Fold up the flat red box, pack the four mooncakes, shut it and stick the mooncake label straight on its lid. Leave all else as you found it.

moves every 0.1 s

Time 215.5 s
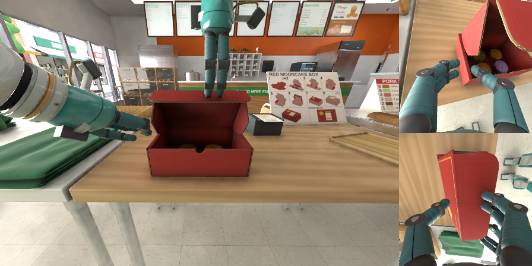C522 R504504328500599514501514401059t500462646i512538646m488537646e569465287 L461529316531558575595484473023t500520645i512481646m488479646e374500251 E500522

L457490489499498501500
L465486492493492506500
L477484492488487510500i500499500e503473516
L482482493486484512500e513478529
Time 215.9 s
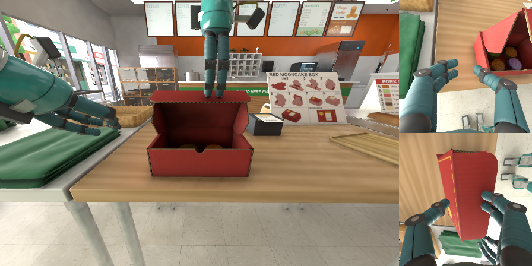C522 R504504328500599514501514401059t500462646i512537647m488537646e569465287 L446523313514569571599492488027t500523646i512479646m488479647e367487246 E500522

Ri500501500 L484484492486484512500e516483530
L490489494491490508500e512491520
hold
hold
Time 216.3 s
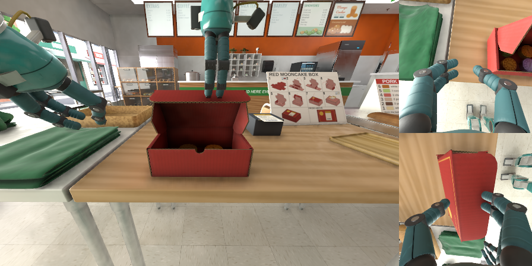C522 R504504328500599514501514401059t500462646i512538647m488537646e569465287 L442520311499576565600500501027t500523646i512478646m488479647e371483254 E500522

hold
R500510495497501500500i500501499
R500520490494502500500
R500525487495501500500
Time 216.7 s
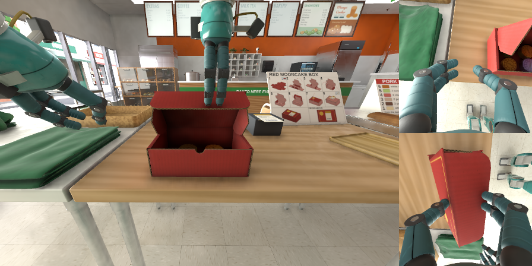C522 R504510325501600509499509400060t500461646i512538646m488538646e569467287 L442520311499576565600500501027t500523646i512478646m488479647e371483254 E500522

R500522488
R500514492
Ri500499500
hold
hold
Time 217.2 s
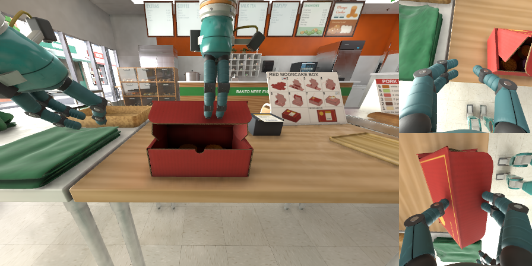C522 R504514323500600509499509400060t500460645i512538646m488538646e571470287 L442520311499576565600500501027t500523646i512478646m488479647e371483254 E500522

R500504499503500500500i500495500m500495500
R500506498507500500500t500501500
R501507498508501500500t500499500
R500507499509500500500t500499500i500495500m500495500
